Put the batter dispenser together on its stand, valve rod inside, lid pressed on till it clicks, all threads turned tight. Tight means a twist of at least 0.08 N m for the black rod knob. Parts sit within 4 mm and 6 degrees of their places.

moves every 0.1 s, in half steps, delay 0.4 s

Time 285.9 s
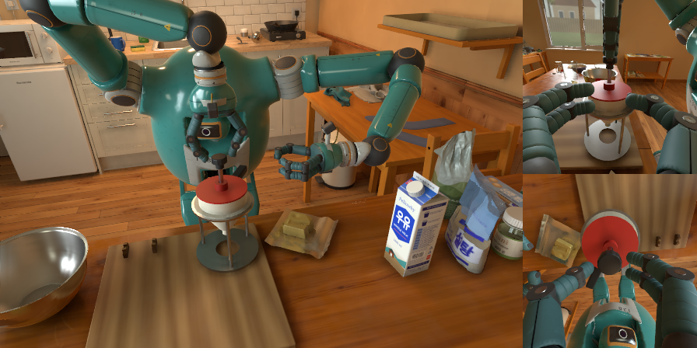C530 R473580412500600500401500483047t500468645i512531646m488531646e401508425 L504591419402499481481501598034t500527630i512475631m488475631e594556487

R410472503500468500500e411534497
R418476504500470500500e424532501
R442486503502480502500
R464492500502488502500
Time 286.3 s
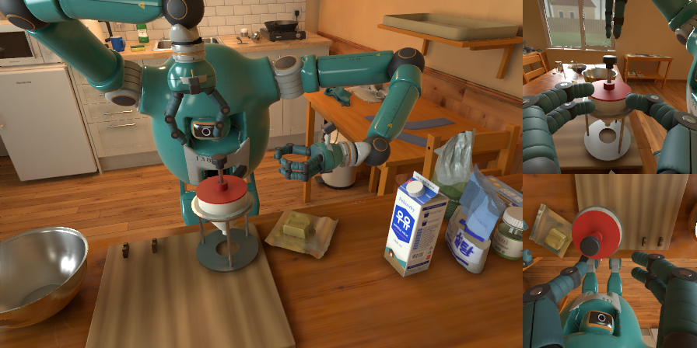C530 R461569413500600500405500469055t500463645i512535646m488536646e390509426 L504591419402499481481500598034t500527630i512475631m488475631e594556487

R484496500500494502500
hold
R500502500500500500500
hold
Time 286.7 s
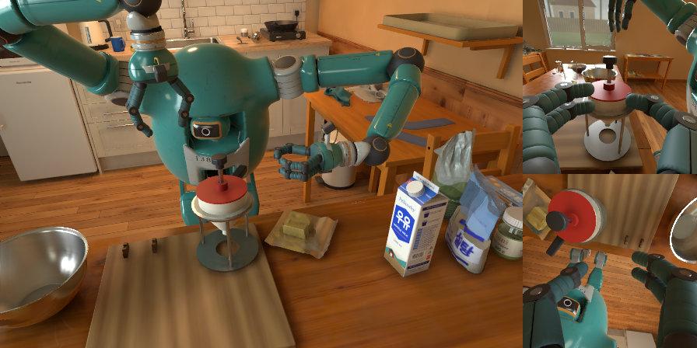C530 R446565414500600500412500452055t500463645i512535646m488536646e373515426 L504591419402499481481501598034t500527630i512475631m488475631e594556487

R500500500
hold
hold
hold
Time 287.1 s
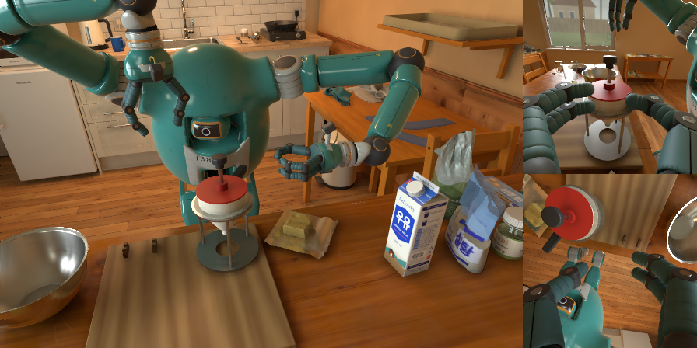C530 R444565414500600500413500451055t500463645i512535646m488536646e371515427 L504591419402499481481501598034t500527630i512475631m488475631e594556487

hold
hold
hold
hold
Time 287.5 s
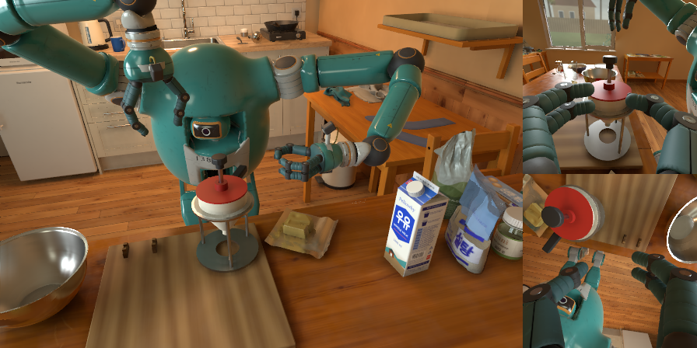C530 R444564414500600500413500451055t500463645i512535646m488536646e371515427 L504591419402499481481501598034t500527630i512475631m488475631e594556487

hold
hold
hold
hold
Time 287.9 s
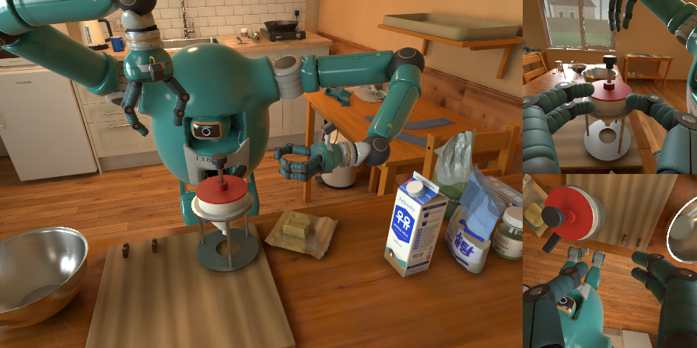C530 R444564414500600500413500451055t500463645i512535646m488536646e371515427 L504591419402499481481501598034t500527630i512475631m488475631e594556487

done
